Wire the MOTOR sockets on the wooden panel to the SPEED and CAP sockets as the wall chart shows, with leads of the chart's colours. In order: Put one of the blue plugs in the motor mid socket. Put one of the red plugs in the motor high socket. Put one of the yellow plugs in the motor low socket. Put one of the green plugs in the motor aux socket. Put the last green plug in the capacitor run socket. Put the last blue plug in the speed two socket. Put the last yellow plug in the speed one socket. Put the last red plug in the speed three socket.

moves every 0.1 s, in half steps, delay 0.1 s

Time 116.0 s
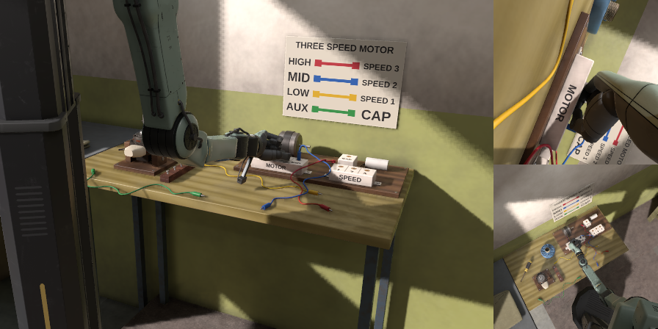C519 R534615616591530528471497596000t521549627i526560629m508554576r487552567e460566497

Rt503509495i502492494m500501497
Rt503505497i502496497m500501497r500501497
Rt502500499i501501499m500501497
Rt501497501i500503501m500501500r500501500
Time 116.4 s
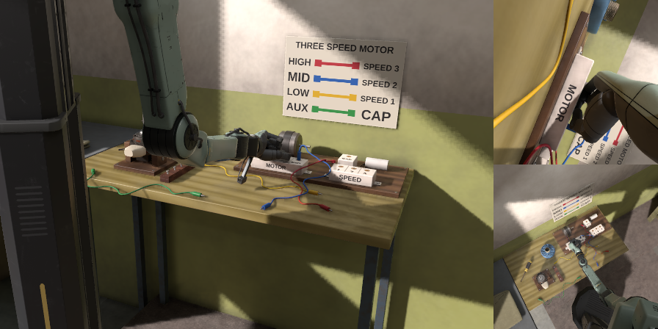C519 R534615616591530528471497596000t521548627i527561629m508555572r486552564e460566497

R497492498t500495501i499505501m500499503r500500502
R491476499t500490501i498512502m500499506r501497506
R490466498t500487501i498516501m500497514r501497508
R492462497503504502500t500489501i498513500m500498514r500497512
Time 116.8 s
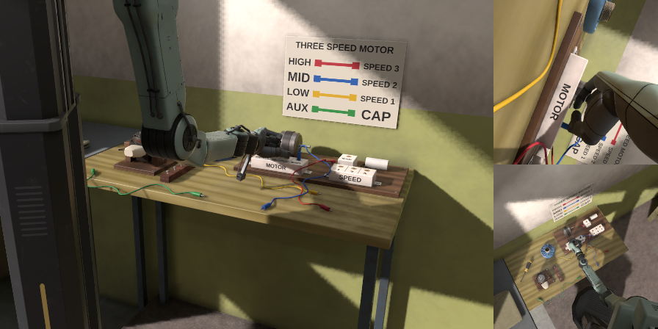C519 R533612616591530528471497596002t521541628i525570631m508554576r487550568e459566495

R497460498507510507500r500499510
R502464501514518512500t500499501i499502500m499500505
R506472502518526515500
R508476503519528518500t501501500i500499500m500500501
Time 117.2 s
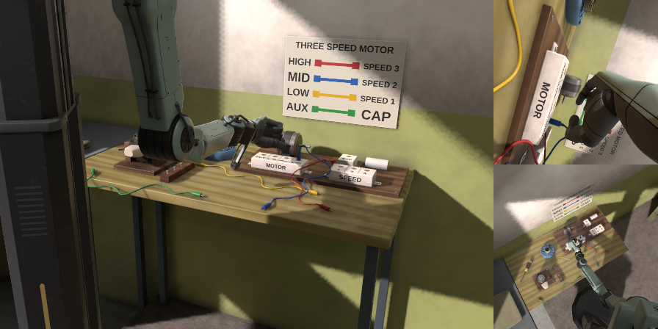C519 R533604615591534521481488598014t521533629i523580631m508552589r487548579e458566494

R509476504519528518500
R512474504519528518500
R513476502517526517500i500499500
R513478502517526517500t500501500
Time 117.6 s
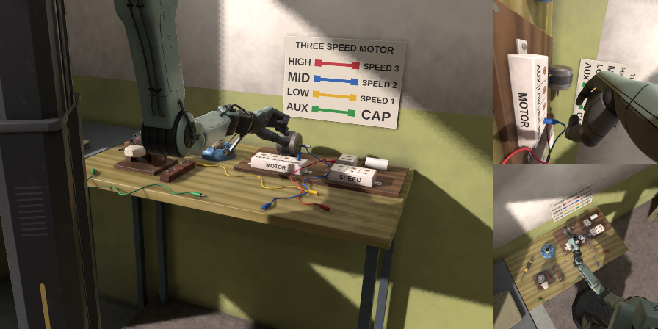C519 R535600615589545508505473596013t522533629i524579631m508552589r487549580e459566498

R514482500519528518500
R516484502520528517500
R518486503519528518500
R520486502519526518500
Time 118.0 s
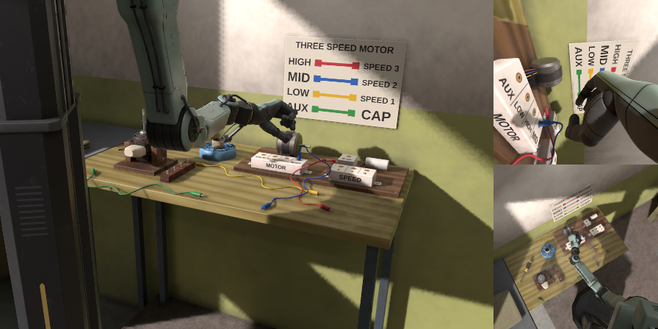C519 R538596615582557498529462588012t522534629i524579631m508552589r487549580e460564504

R522488501517526517500
R522492501517528517500
R522494501519528518500
R524494500519528518500
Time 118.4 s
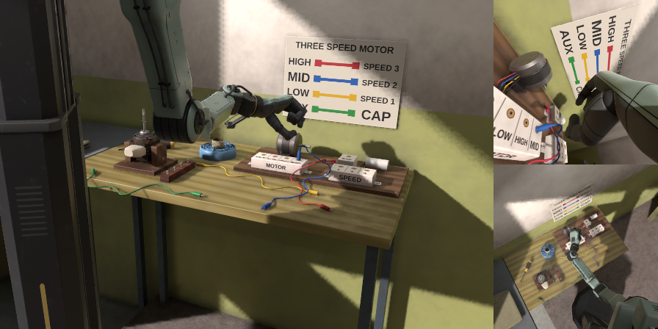C519 R542595615572568491551455573012t522534629i524579631m508552589r487549580e462562511

R527494500519526518500
R527496500519526518500
R527498500519528518500
R527496500519528518500
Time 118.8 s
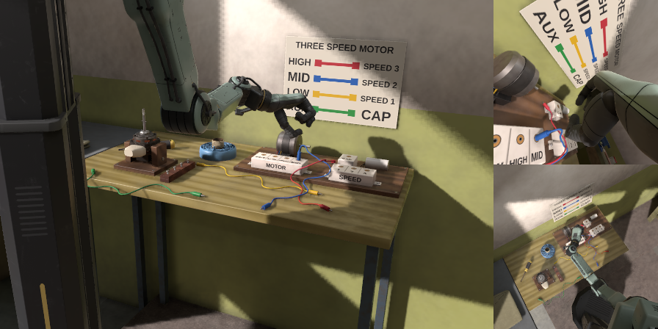C519 R548594614560579488571454554012t522534629i524579631m508552589r487549580e465559519

R526498498519526518500
R526498498519526518500
R526498498517528517500
R526500498517528517500
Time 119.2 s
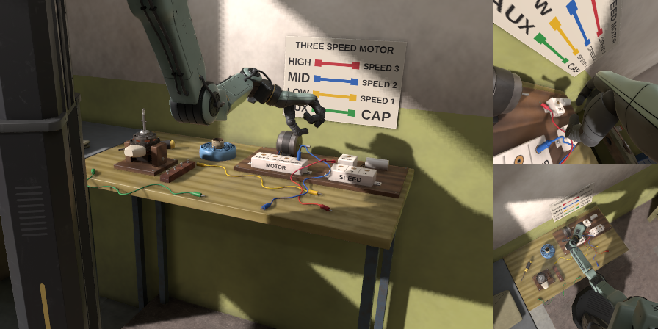C519 R553594614546588490586459531012t522534629i524579631m508552589r487549580e470555525

R524502497519526518500
R524506497519526518500
R524508497519526518500
R521510498519526518500
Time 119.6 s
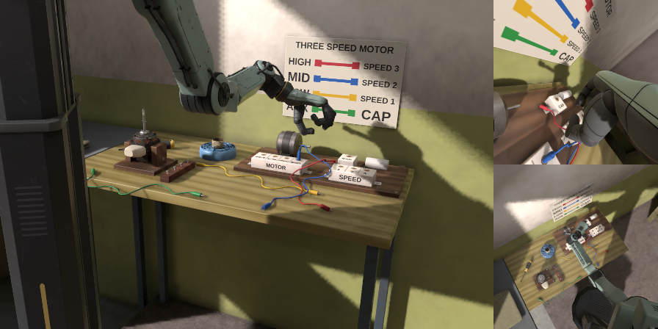C519 R558596614532595495595469507012t522534629i524579631m508552589r487549580e475550531

R520512497519528518500
R520516497518528520500
R518516498519526518500
R515516496519526518500
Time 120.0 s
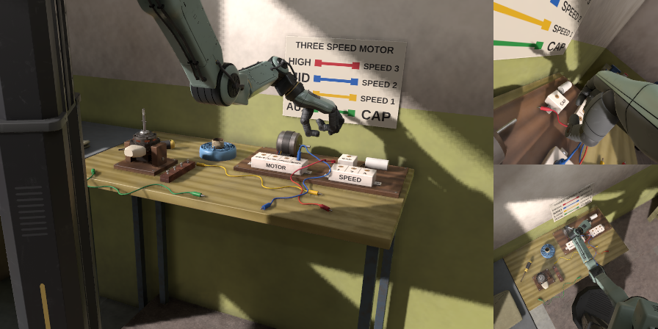C519 R562599614517598504597484483012t522534629i524579631m508552589r487549580e481545535

R511518495519526518500
R505516496514520515500
R501510498510514510500
R501506498505508506500
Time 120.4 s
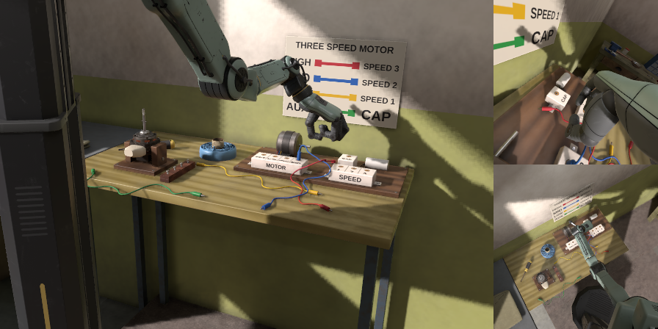C519 R563603614507599515594498465012t522534629i524579631m508552589r487549580e486542537

hold
hold
hold
R501510498494496501500t500502500i500497500
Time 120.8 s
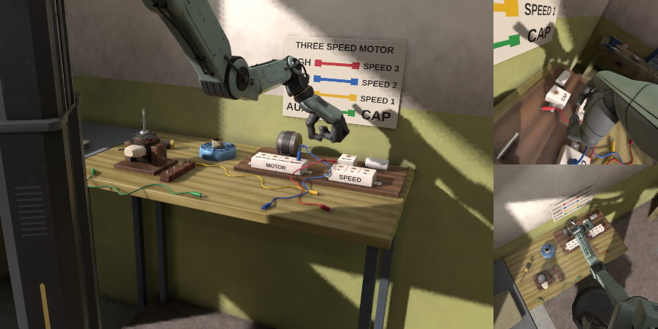C519 R563603613506599516593501463012t522534629i524579631m508552589r487549580e486542537

R501522496490492503500t500499500i500499500
R501532496488488504500t500502499i500497499m500500499r500500499
R502536497485486504500t500501500i500499500m499500500r500499500
R502532497488490504500t500504500i500497500r500500501
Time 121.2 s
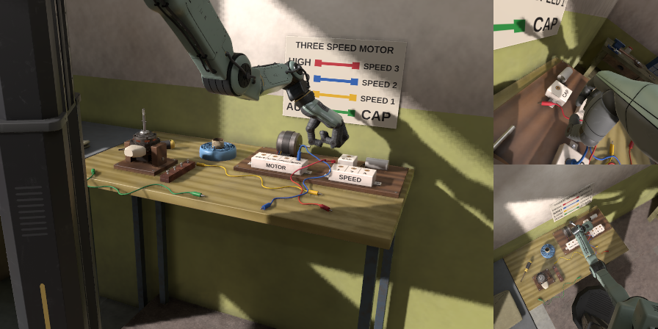C519 R563609612503600509595500470010t522535628i524576630m508552589r487549579e488540539

R500524497t500501500i500498500r499500500
R500524497500498500500i500499500m500500501r500501500
R498524499t500498500
R500522500t500501500i500497499m501500499r500500499
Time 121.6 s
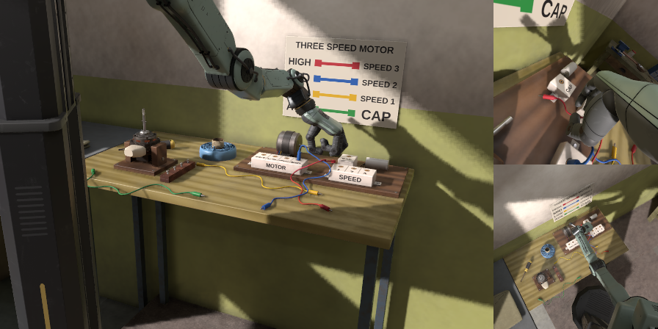C519 R563615612501600505596500473007t522537628i524575631m507552589r486549580e489537541

R500524500500500500500t500500501i500499500m500501500r500499500
R500524500t500501500
R500522500t500503499i500497499m500500499r500500499
R500512500t500499500i500501500m500500501r500501500
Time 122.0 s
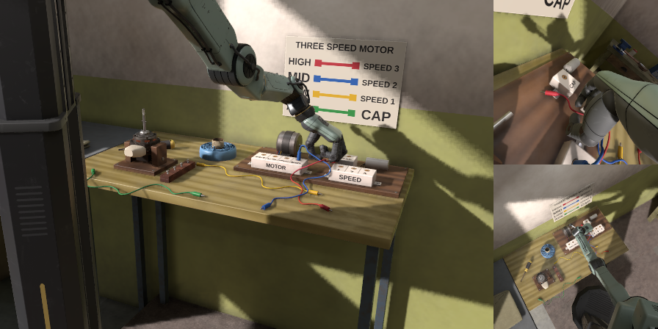C519 R563620612501600505596500473007t522537629i524574630m508553589r487548579e490535543

Rt500501500i500501500m500500501r500500501
Rm500500501r500500501
Ri500498500
Rt500504500i500495500
Rt500505500
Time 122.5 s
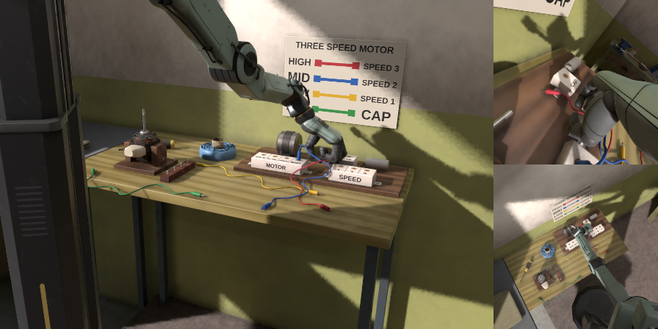C519 R563621612501600505596500473006t522538628i524574630m508552590r487548580e491534544

Ri501495500
Rt500503500i501495500
Rt500503500i501495500
Rt500503500i500495500
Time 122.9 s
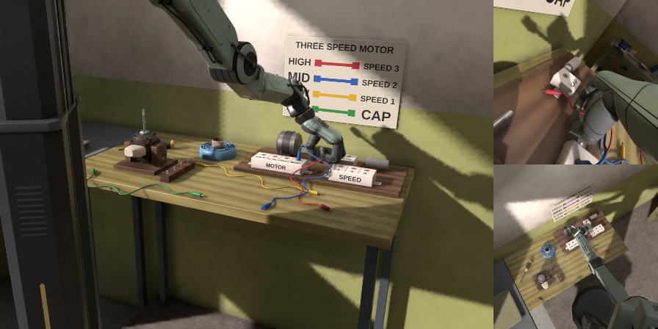C519 R563621612501600505596500473000t522543629i525568631m508552590r487548580e491534544

Rt500504500i500495500
Rt500504500i501495499
Rt500505500i501495499
Rt500501499i500498499
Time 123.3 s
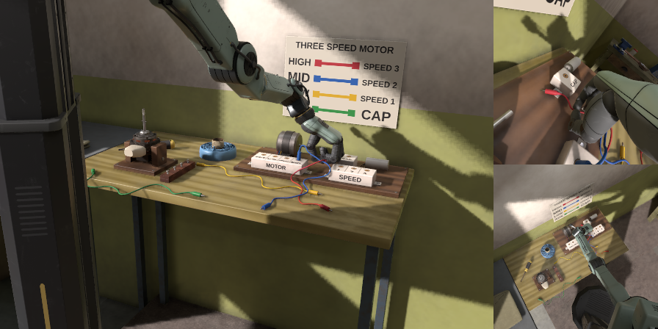C519 R563621612501600505596500473000t522545629i525563632m508552589r487548580e491534544

Rt500504497i500496497m500500499r500500499
Rt501507496i501493496m500500496r500500496
Rt501508496i502492495
Rt501508496m500500496r500500496
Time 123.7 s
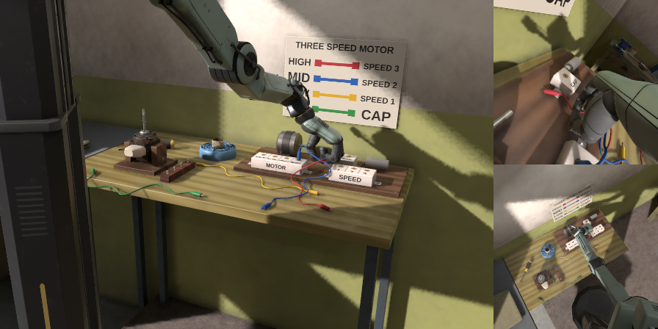C519 R563621612501600505596500473000t522546629i525563631m508552588r487548578e491534544

Rm500500496r500500497
Rm500500496r500500497
Rm500500496r500501497
Rm500500496r500501497
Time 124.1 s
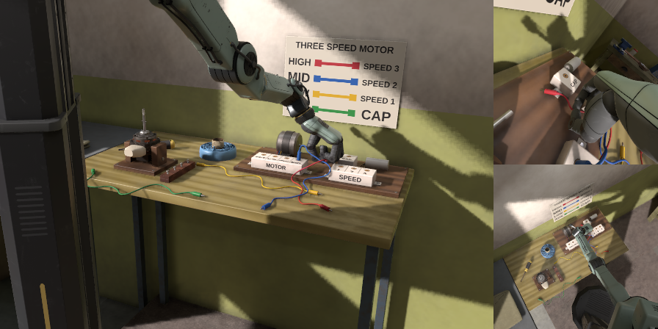C519 R563621612501600505596500473000t523547629i526562630m508552583r487548574e491534544

Rm500500496r500501497
R500498500m500500497r500501497
R500486500503498500500m500501497r500501497
R500470500506496499500r500501498
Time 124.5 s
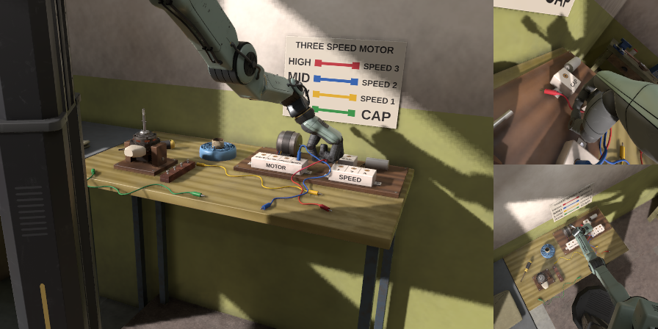C519 R563621612501600505596500473000t523547629i526562630m508552578r487550570e491534544

R500462500508494499500m500501499r500502499
R499456502510494497500
R499450504511494498500
R499446509511492498500
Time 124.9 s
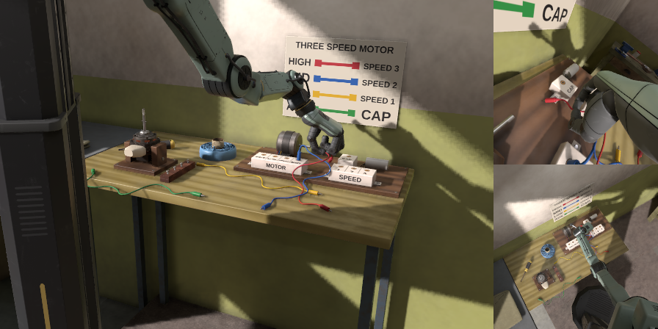C519 R563613612502599511597500477000t523547629i526561630m508554576r486552568e487542537

R498444510511492498500
R499444509511492498500
R500450510511494498500
R500460507508496499500
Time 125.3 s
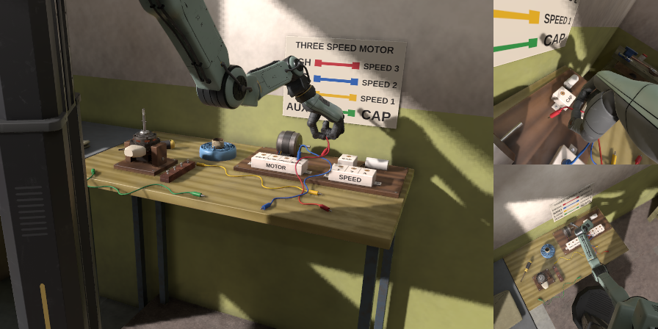C519 R563601615503598519598500483000t523547628i526561630m508554576r486552568e485546532

R499478504506496499500
R502492501
hold
hold
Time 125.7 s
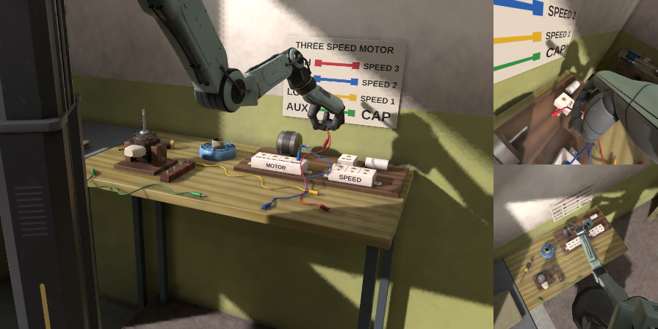C519 R563595616504597524599500485000t523547628i526561630m508554576r486552568e484548530

hold
hold
R492484484502494501500
R483466469503488500500
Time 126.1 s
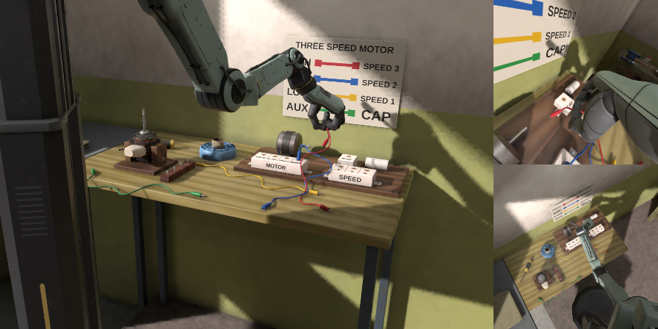C519 R563595616504597524599500485000t523547628i526561630m508554576r486552568e484548530

R475454456504482501500
R471448448504478501500
R464450447504476501500
R454460451504474501500
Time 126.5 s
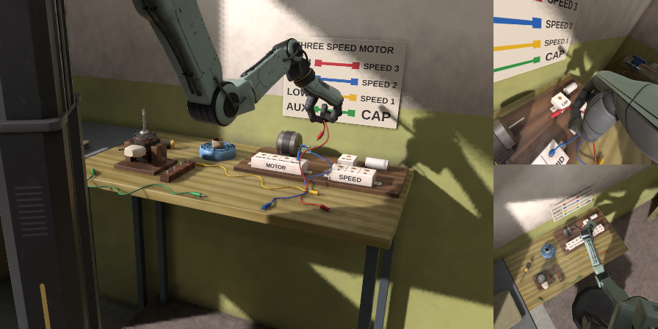C519 R558586607501596527600500498000t523547628i526561630m508554576r486552568e480555520

R438478456504470501500
R426494463503466502500
R417506466503464502500
R411512469503464502500
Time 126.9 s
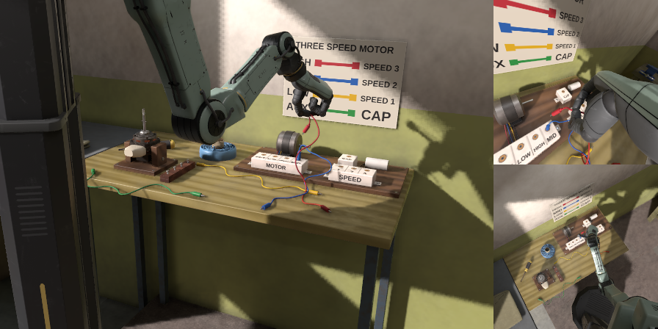C519 R545580598494595529598500520000t523547628i526561630m508554576r486552568e473561507

R411518474502464504500
R411520477502464504500
R412524479503464502500
R412526482503466502500
